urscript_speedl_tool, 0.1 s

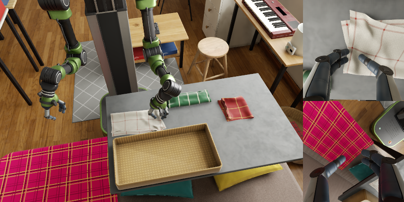R -552 993 738, 0 100 0, 51 0 86, 38, tips 0 -28 145, 12 27 147, -12 27 147. L -16 1097 778, 0 100 -1, -99 -1 -11, 23, tips 0 21 145, 12 -19 147, -12 -20 146. Base. Camera 1115, -4 78 63, 100 5 0

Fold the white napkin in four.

speedl(in_tool([0.000, 0.000, 0.000, 0.00, 0.00, 0.00]), a=5) # right
rq_move(178) # right
set_thumb([0.000, 0.000, 0.000]) # right
set_index([0.000, 0.000, 0.000]) # right
set_middle([0.000, 0.000, 0.000]) # right
speedl(in_tool([0.001, 0.018, 0.001, 0.00, 0.00, 0.00]), a=5) # left
rq_move(227) # left
set_thumb([0.000, -0.013, -0.001]) # left
set_index([0.000, 0.018, 0.000]) # left
set_middle([0.000, 0.019, 0.000]) # left
set_base([0.000, 0.000, 0.00])
